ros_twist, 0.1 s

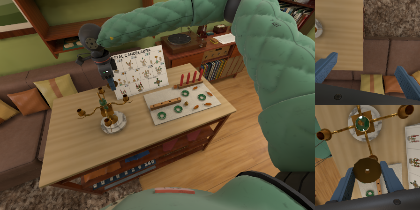R 624 85 311, 0 -1 -100, 98 21 0, 48. L 538 598 556, 0 0 -100, 0 100 0, 110. Base. Head -9 50. Camera 137 -64 707, 63 -8 -78, -16 -99 -3

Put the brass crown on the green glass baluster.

right_twist: {linear: {x: -0.024, y: 0.184, z: 0.030}, angular: {x: -0.01, y: 0.01, z: 0.06}}
right_gripper: {position: 0.038}
left_twist: {linear: {x: 0.000, y: 0.000, z: 0.000}, angular: {x: 0.00, y: 0.00, z: 0.00}}
left_gripper: {position: 0.110}
cmd_vel: {linear: {x: 0.000, y: 0.000}, angular: {z: 0.00}}
head: {pan: 0.00, tilt: 0.00}
